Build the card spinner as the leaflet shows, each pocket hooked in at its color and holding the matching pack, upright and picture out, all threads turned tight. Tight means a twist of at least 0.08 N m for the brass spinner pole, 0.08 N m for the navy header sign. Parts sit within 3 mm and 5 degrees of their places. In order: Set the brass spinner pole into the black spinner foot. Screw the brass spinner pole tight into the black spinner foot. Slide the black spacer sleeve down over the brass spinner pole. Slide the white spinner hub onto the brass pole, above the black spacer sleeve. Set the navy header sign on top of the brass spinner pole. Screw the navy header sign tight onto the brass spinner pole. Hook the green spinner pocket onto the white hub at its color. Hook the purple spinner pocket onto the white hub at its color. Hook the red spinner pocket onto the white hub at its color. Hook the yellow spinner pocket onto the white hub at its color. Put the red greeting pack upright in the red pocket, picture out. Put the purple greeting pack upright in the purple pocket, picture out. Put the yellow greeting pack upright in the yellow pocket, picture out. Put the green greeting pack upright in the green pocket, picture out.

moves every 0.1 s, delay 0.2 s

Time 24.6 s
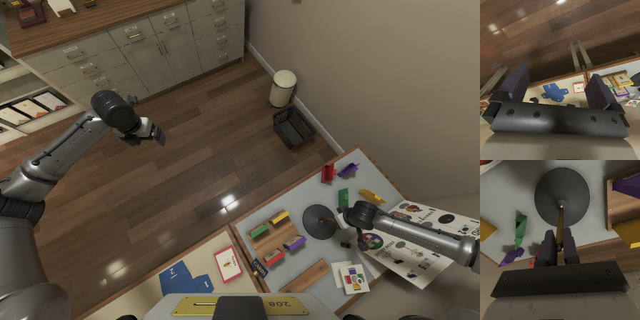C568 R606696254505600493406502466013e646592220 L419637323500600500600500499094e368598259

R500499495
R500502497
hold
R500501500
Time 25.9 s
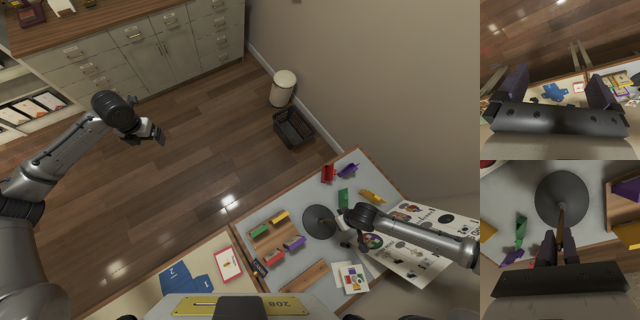C568 R606697253504600493406502466013e646591220 L419637323500600500600500499094e368598259

R501494503
R501498503
R500502502
hold
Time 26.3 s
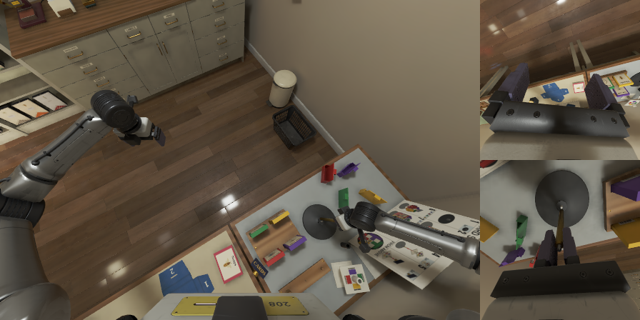C568 R606695254505600493406502466013e647590219 L419637323500600500600500499094e368598259

R500501500
R500502500
R500504500
R499504500
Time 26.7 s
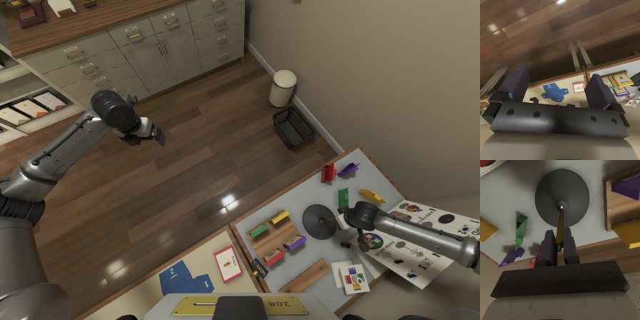C568 R606696254505600493406502466013e647591220 L419637323500600500600500499094e368598259

R500504499
hold
hold
R499501499
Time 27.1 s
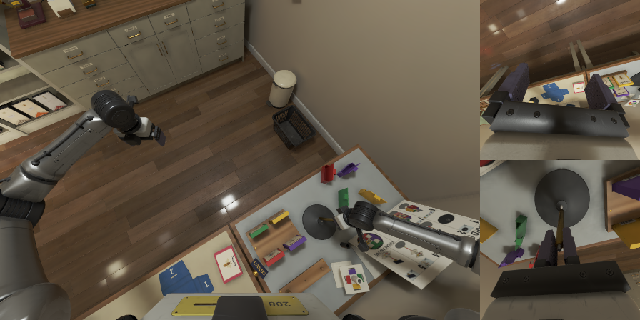C568 R606697254504600493406502466013e646592220 L419637323500600500600500499094e368598259

R499497499
R500495499
R501494499
R501498499
R500502499
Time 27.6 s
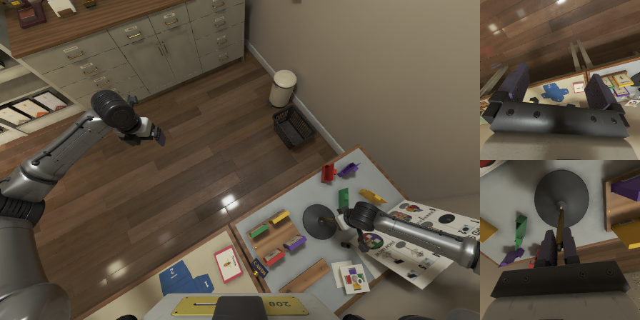C568 R606696254505600493406502466013e647591220 L419637323500600500600500499094e368598259

hold
R500501500
R500502501
R500504501
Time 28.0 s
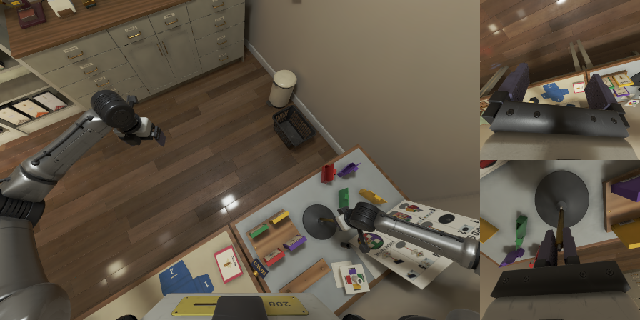C568 R606696253505600493406502466013e647591219 L419637323500600500600500499094e368598259

R500504500
R500504499
hold
hold
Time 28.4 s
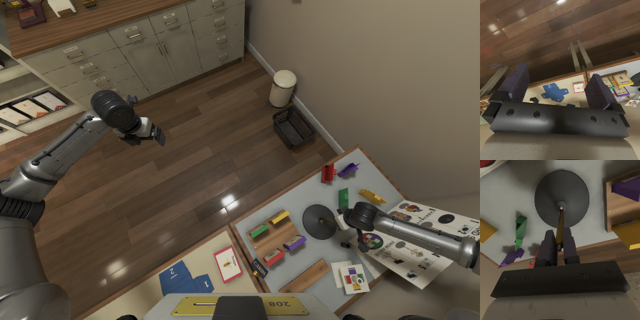C568 R606697253504600493406502466013e646591220 L419637323500600500600500499094e368598259

R500503500501500500500
R500501500502500501500
R501499501503500502500
R501496503504500503500
R501495503504500502500
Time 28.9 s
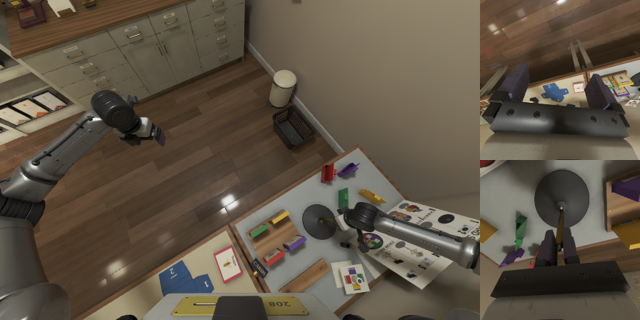C568 R606697253504600493406502466013e646591219 L419637323500600500600500499094e368598259

R501495502503500501500
hold
hold
hold
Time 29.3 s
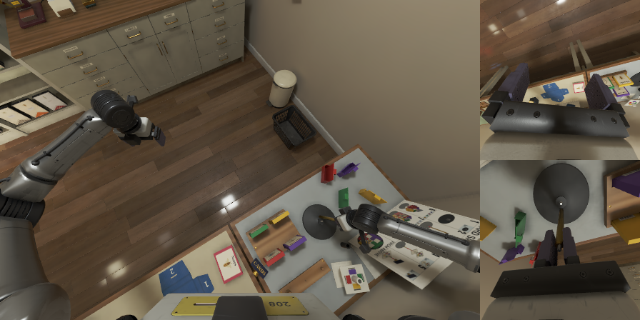C568 R606695254501600499406501467013e647589218 L419637323500600500600500499094e368598259

R499500499495500498500
R498500499490500496500
R498501500491500497500
R499503500
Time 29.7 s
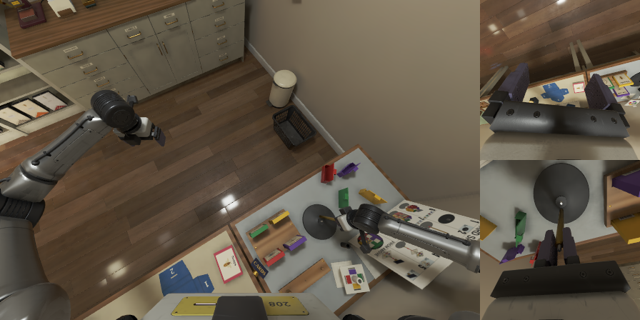C568 R606695254502600496406501466013e647589219 L419637323500600500600500499094e368598259

hold
hold
R500502499
R500504499
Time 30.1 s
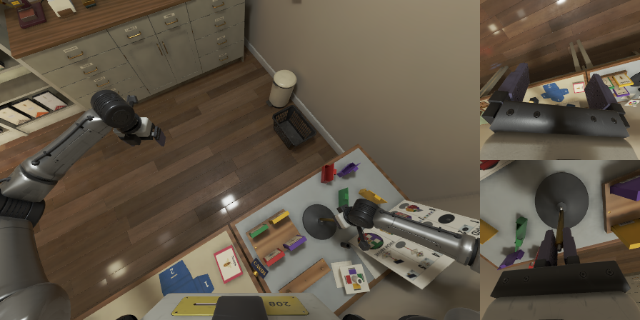C568 R606696254505599489406501466013e646592221 L419637323500600500600500499094e368598259

R500505500
R500505500
hold
hold
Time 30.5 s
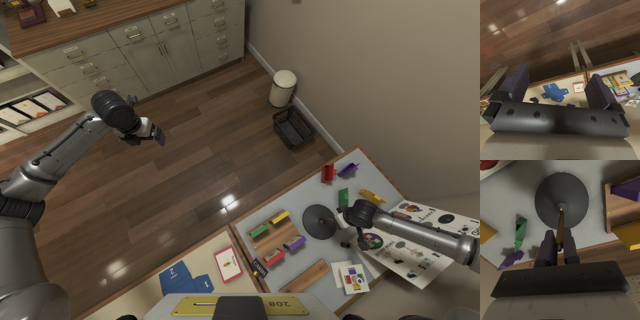C568 R606697254504599489406500466013e646592221 L419637323500600500600500499094e368598259

R500501499
R500498499
R501495497
R502495496
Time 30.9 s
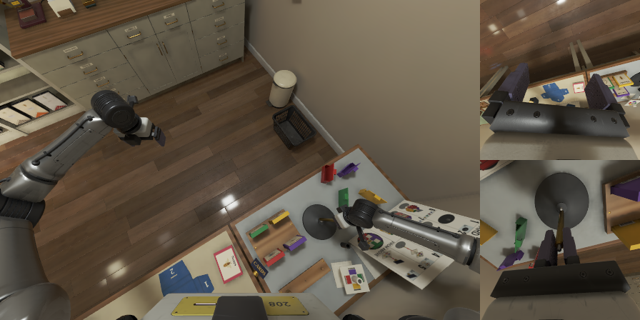C568 R606697254505599489406500466013e646592221 L419637323500600500600500499094e368598259

R502498496
R500502498
hold
hold
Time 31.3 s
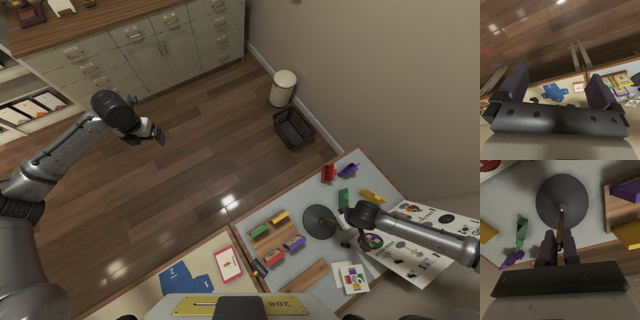C568 R606695253504599489406501466013e647591220 L419637323500600500600500499094e368598259

R501502499
R501504499
R500504500
R500504500
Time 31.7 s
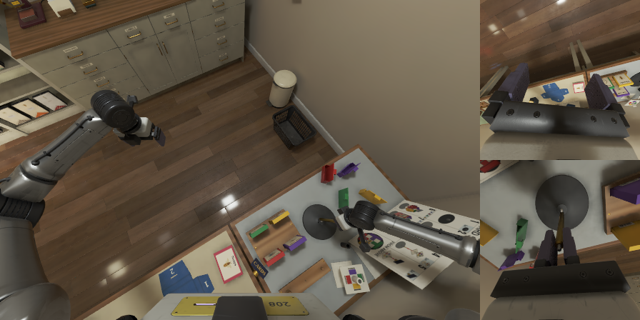C568 R606697253505599489406500466013e646591220 L419637323500600500600500499094e368598259

R500505500
hold
hold
R499501499
R499497500
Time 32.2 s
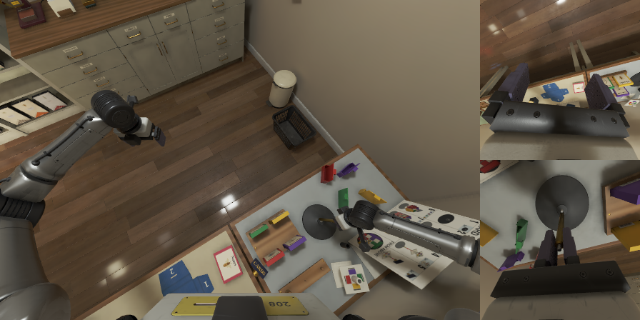C568 R606697253504599488406500466013e646592220 L419637323500600500600500499094e368598259

R500495501
R501495503
R500498502
R499502501
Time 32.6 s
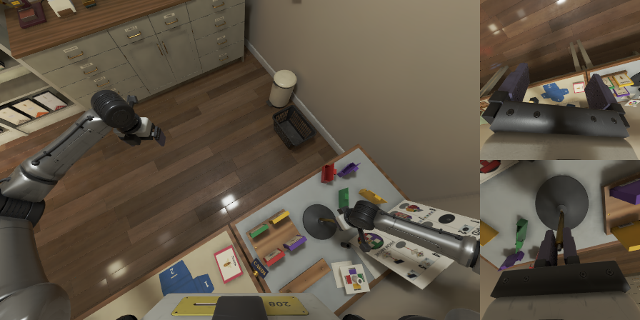C568 R606696253505599488406501466013e646591220 L419637323500600500600500499094e368598259

hold
hold
R501501500
R500503500
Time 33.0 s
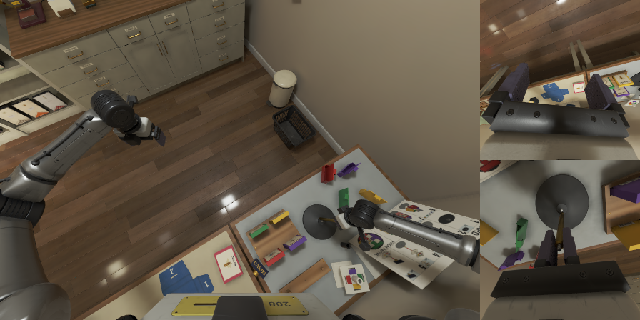C568 R606696253505599488406500466013e646592220 L419637323500600500600500499094e368598259

R500505500
R500504500
R500505500
hold
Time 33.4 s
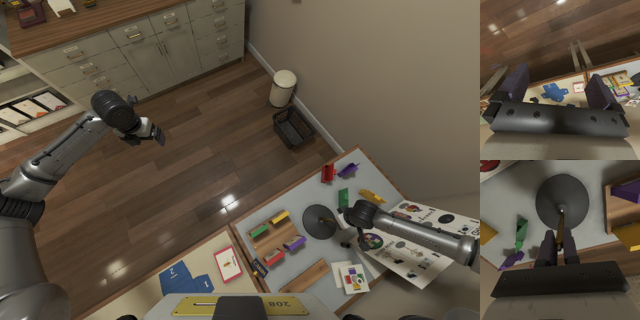C568 R606697253505599488406500466013e646592220 L419637323500600500600500499094e368598259

hold
R499501499
R499498500
R499495501
R500494502
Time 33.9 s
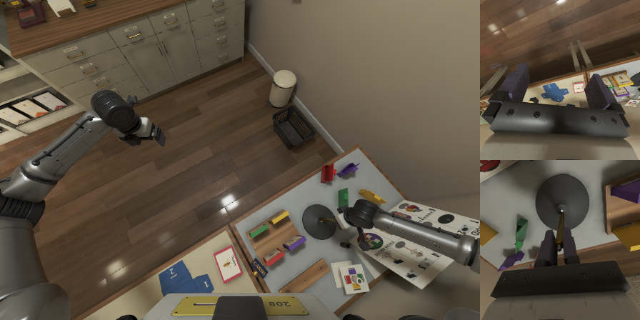C568 R606697253505599488406500466013e646592220 L419637323500600500600500499094e368598259

R500498501
R500502501
hold
R500501500
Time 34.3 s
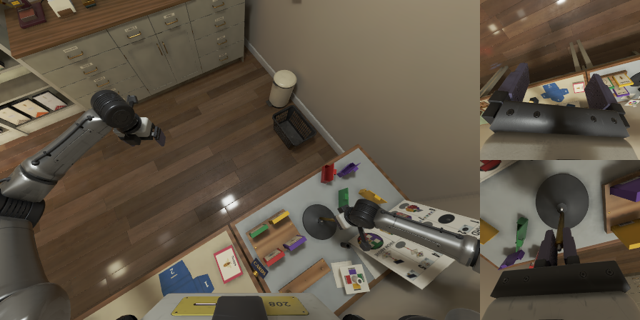C568 R606695254505599488406501466013e646591220 L419637323500600500600500499094e368598259

R500502500
R500504500
R500504500
R500505500
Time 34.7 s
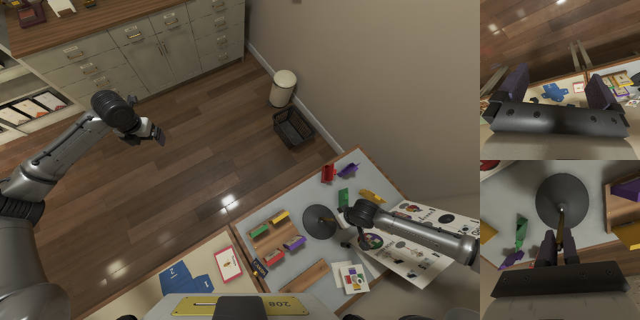C568 R606696254505599488406500466013e646592220 L419637323500600500600500499094e368598259

hold
hold
hold
R500503499502500500500
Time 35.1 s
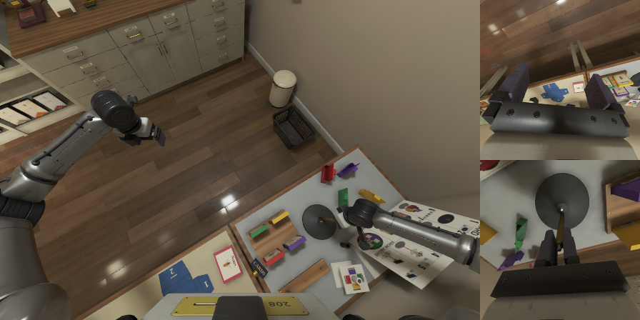C568 R606697254504599488406500466013e646592221 L419637323500600500600500499094e368598259

R500502499504500501500
R500499500506500502500
R500496501507500503500
R500494501506500502500
R501495501504500502500
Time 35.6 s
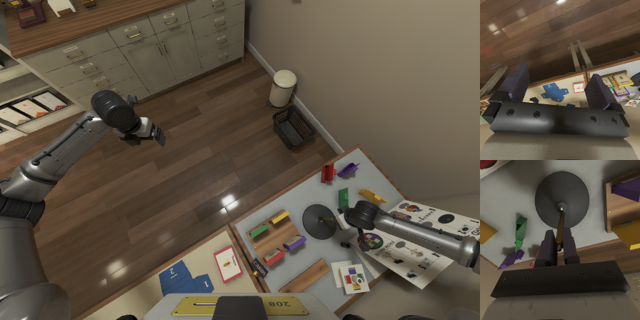C568 R606697254503600492406500466013e646591220 L419637323500600500600500499094e368598259

R500497501
hold
hold
hold
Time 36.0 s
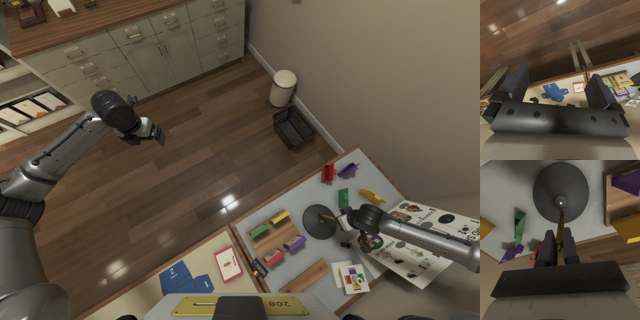C568 R606695254500600499406500466013e647588218 L419637323500600500600500499094e368598259

R500498500
R500495500499500499500
R500493500498500499500
R499493500496500498500
R499494500494500497500
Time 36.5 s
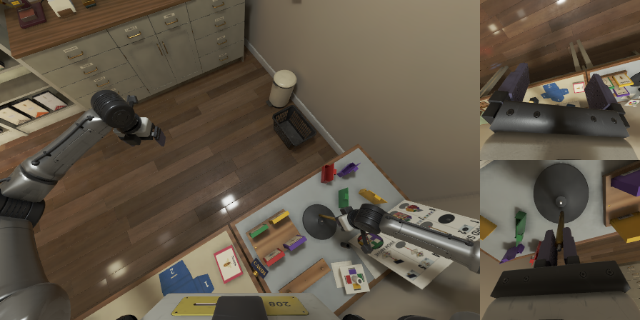C568 R606694254501600498406500466013e648588218 L419637323500600500600500499094e368598259

R499496500492501497500
R499497500492501497500
R499498500492500497500
R499498500494500498500
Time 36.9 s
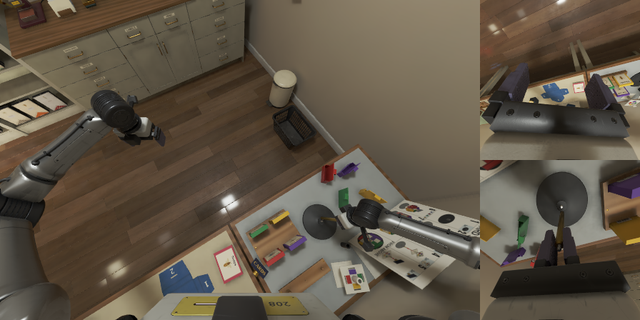C568 R606692254504599488405500467013e647589219 L419637323500600500600500499094e368598259

R500499500496500499500
R501499500e499499505
hold
hold
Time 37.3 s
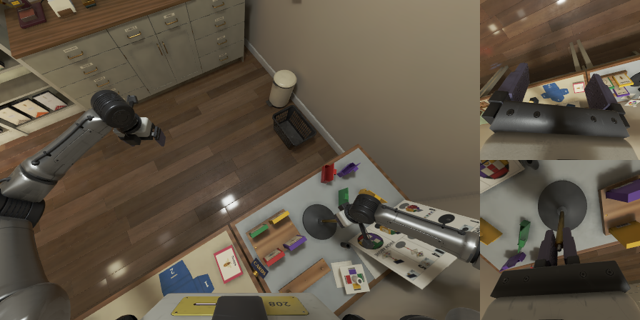C568 R606691254507598480406500467013e646591221 L419637323500600500600500499094e368598259

hold
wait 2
R500501500500500499500
R500503500
R500504500
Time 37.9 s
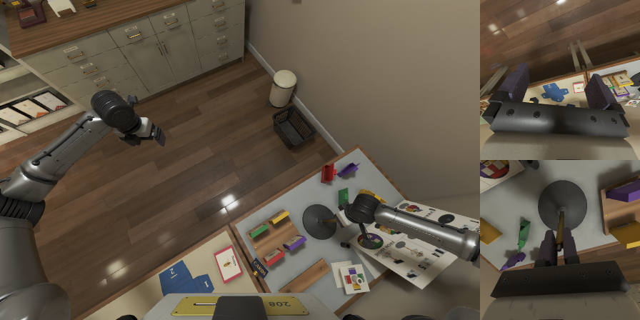C568 R606691254507598481406500467013e646590222 L419637323500600500600500499094e368598259

R500503500
hold
R499501501
R500502501
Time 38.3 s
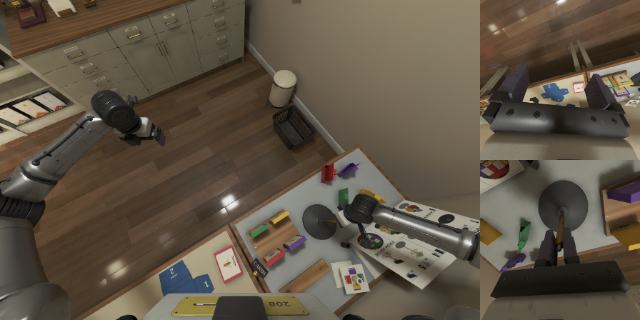C568 R606693254508598481406501467013e646591223 L419637323500600500600500499094e368598259

R500503500
R500504500
R500504500
hold
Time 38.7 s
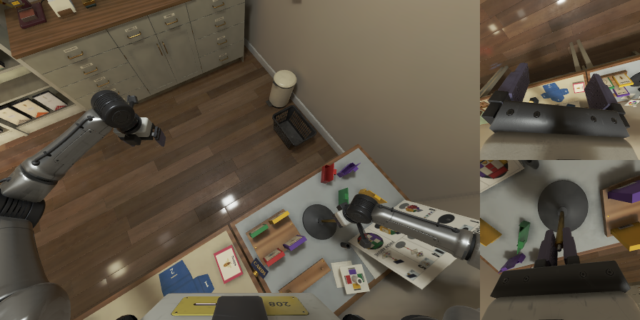C568 R606694254508598481406501467013e646592223 L419637323500600500600500499094e368598259

hold
hold
R500502500
R500504500500503500500
R500504500500515500500
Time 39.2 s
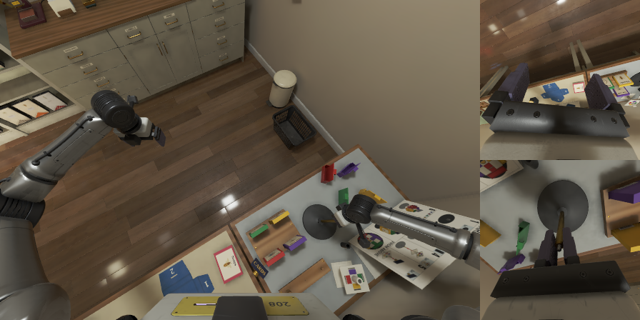C568 R606695254508598481406501467013e645593223 L419637323500600500600500499094e368598259

R500502500500528500500
R500502500500535500500
R500502500500537499500
R500502500500537499500
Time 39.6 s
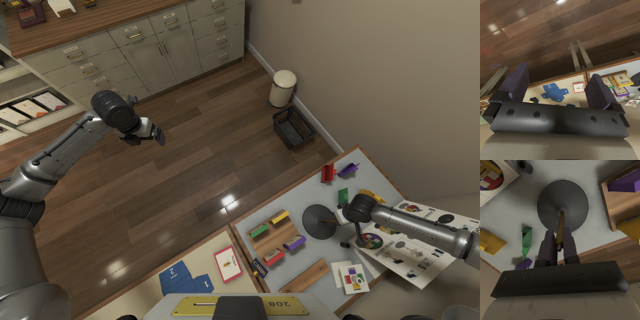C568 R606696254503598479401500486013e645593223 L419637323500600500600500499094e368598259

R500502500500535499500
R500502500500523499500
hold
hold
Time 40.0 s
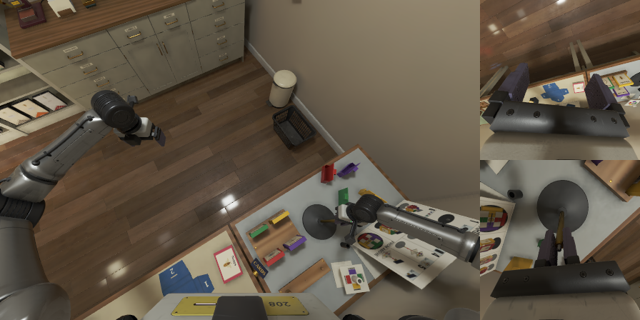C568 R606695254493598480407500536013e646591221 L419637323500600500600500499094e368598259

hold
R500503500500500499515
hold
hold
hold
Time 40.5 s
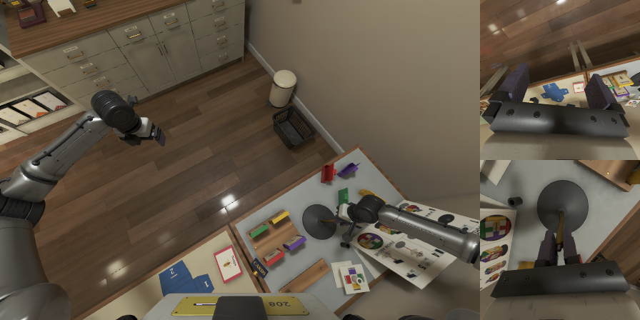C568 R606695254491598481410500544013e646591220 L419637323500600500600500499094e368598259

R500500499
hold
R500500500500499500500
R500501500501496500500
R500502500502492499500
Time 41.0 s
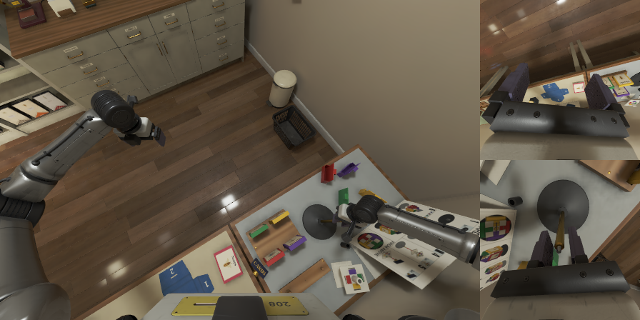C568 R606696254492598481410501544028e646592220 L419637323500600500600500499094e368598259

R500503500504487499500
R500504500504483499500
R501504500505481499500
R500505500505480499500
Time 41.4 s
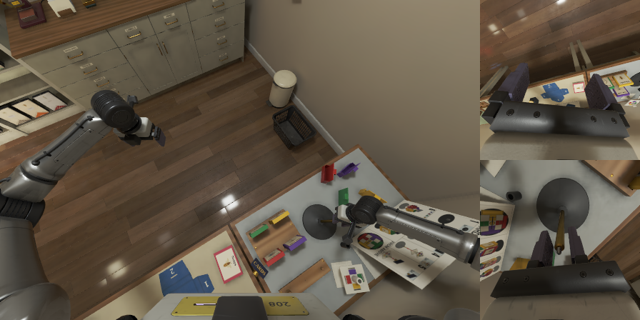C568 R606697254495598483406501534028e646592220 L419637323500600500600500499094e368598259

R500505500505479499500
R500505500505479500500
R500504500506480501500
R500504500505481501500
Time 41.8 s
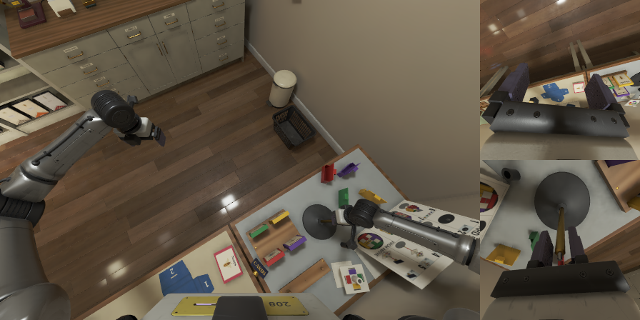C568 R606699254500599489400501506028e646593220 L419637323500600500600500499094e368598259

R500504501505482501500
R500504501504485501500
R500502500503489501500
R500501499502494500472
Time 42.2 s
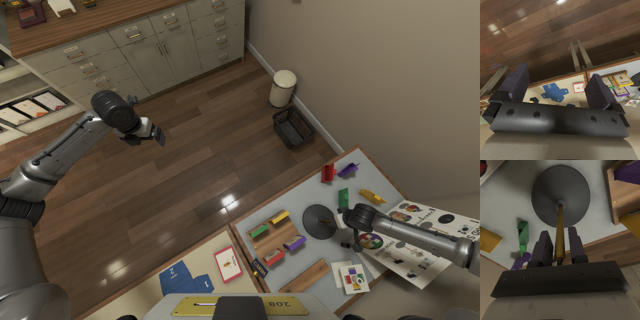C568 R606701254501600497403500478028e646593220 L419637323500600500600500499094e368598259

hold
R500501500500499500500
hold
hold
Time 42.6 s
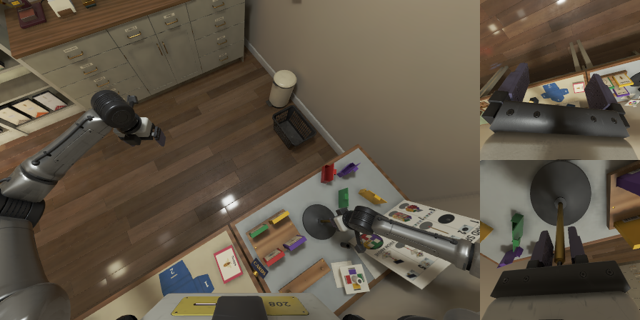C568 R606701254501600500405501467028e646593219 L419637323500600500600500499094e368598259

hold
hold
hold
hold
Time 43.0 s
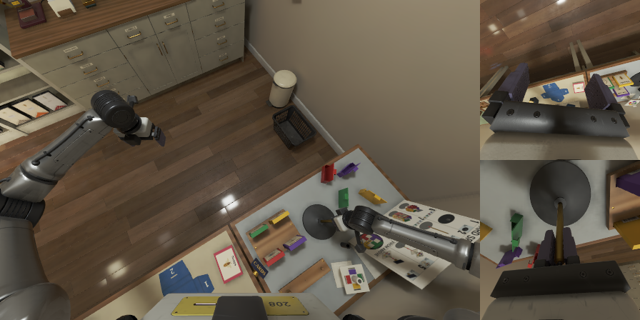C568 R606701254500600500406500467013e646593219 L419637323500600500600500499094e368598259

hold
R500500500500525500500
R500500500500550500500
R500500500500562500500
R500500500500562500500
R500500500500562499500
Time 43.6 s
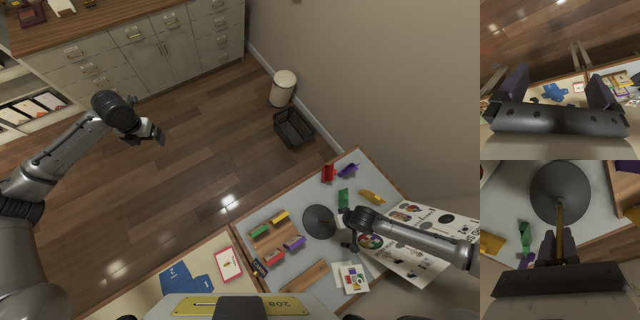C568 R606701254500600500400500500013e646593219 L419637323500600500600500499094e368598259

R500500500500562499500
R500500500500562499500
R500500500500563499500
R500500500500563499500
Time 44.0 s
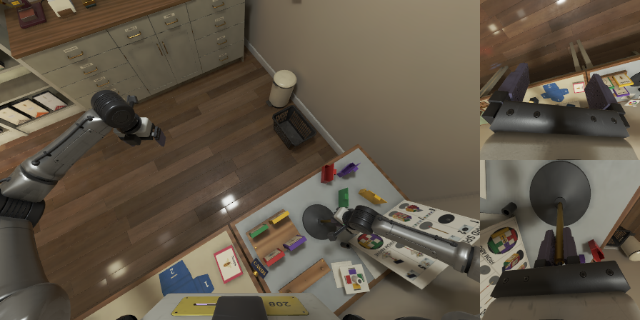C568 R606701254500600500437500577013e646595216 L419637323500600500600500499094e368598259

R500500500500562499500
R501500500500562499500e500502497
R501500500500563499500
R501500500500563499500
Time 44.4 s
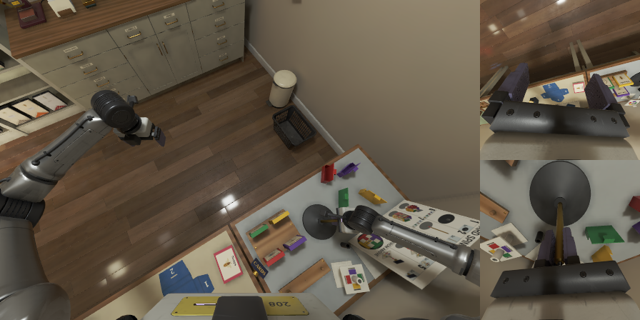C568 R606702254500600500520500598013e645596214 L419637323500600500600500499094e368598259

R501500500500563499500
R501500500500562499500
R500500500500562499500
R500500500500562499500
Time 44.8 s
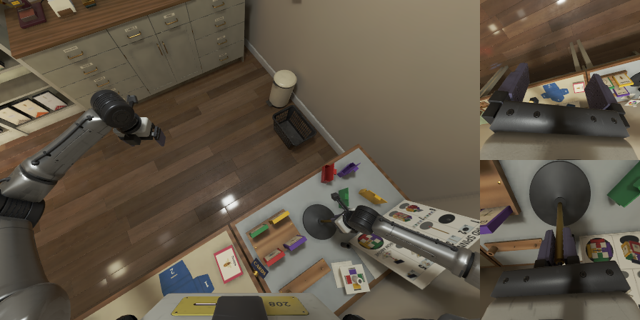C568 R606701254500600500589500545013e645597212 L419637323500600500600500499094e368598259

R501500500500562499500
R501500500500562499500
R500500500500563499500
R500500500500563499500
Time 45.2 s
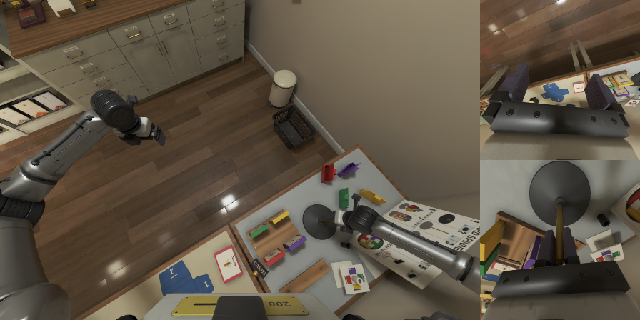C568 R606701254500600500592500460013e645599209 L419637323500600500600500499094e368598259

R500500500500563499500e498505492
R500500500500562499500
R500500500500558499511
R500500500500537499500
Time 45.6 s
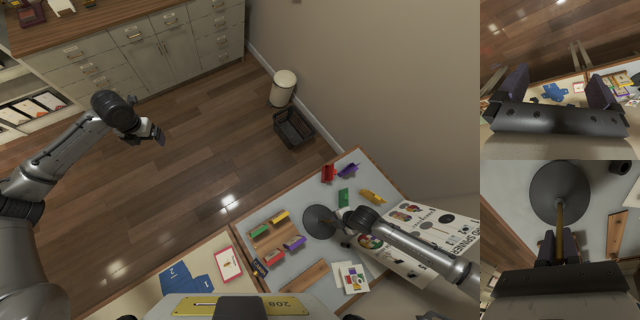C568 R606701254500600500526500403013e643602205 L419637323500600500600500499094e368598259

R500500500500515499500
hold
hold
R500500500
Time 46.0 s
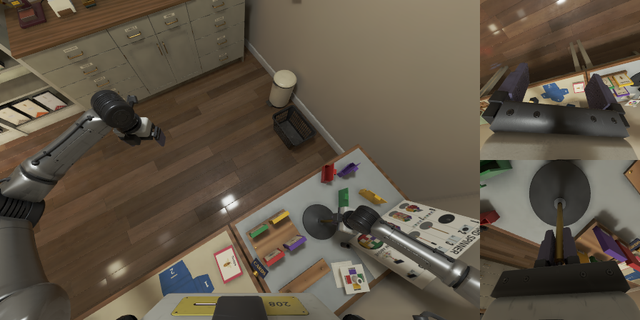C568 R606701254500600500471500404015e642604202 L419637323500600500600500499094e368598259

R500500500500496500500
R500500500500475500500
R500500500500452500500
R501500500500440500500
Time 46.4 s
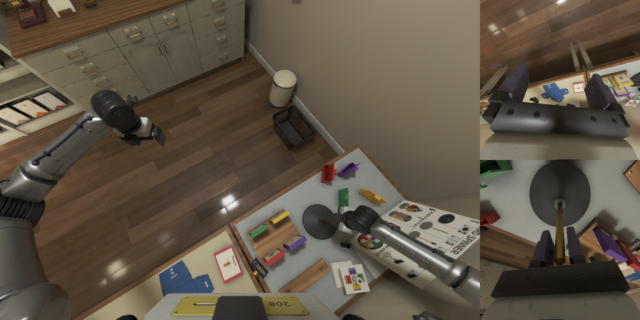C568 R606702254501600500472500404024e642604202 L419637323500600500600500499094e368598259

R501500500499438500500
R500500500499438500500
R500499500499438500500
R500499500500438500500
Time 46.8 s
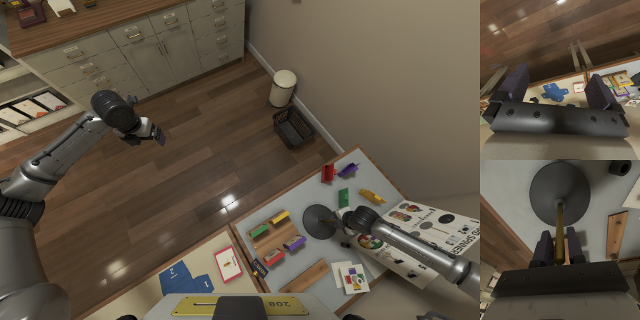C568 R606702254501600500547500412024e644601206 L419637323500600500600500499094e368598259

R500500500500438500500
R500500500499438500500
R500500501499438500500
R500500501499438500500
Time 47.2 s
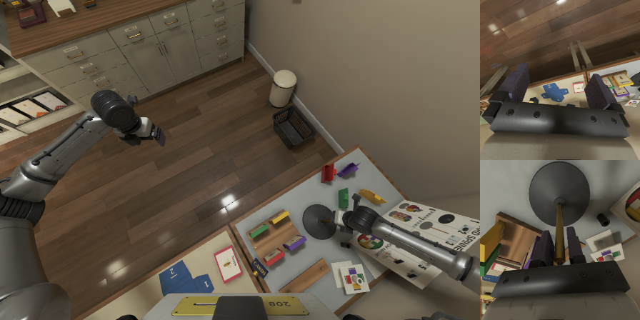C568 R606701254501600500598499480024e645599210 L419637323500600500600500499094e368598259

R500500500499437500500
R500500499500437500500
R500500500500438500500
R499500500499438500500
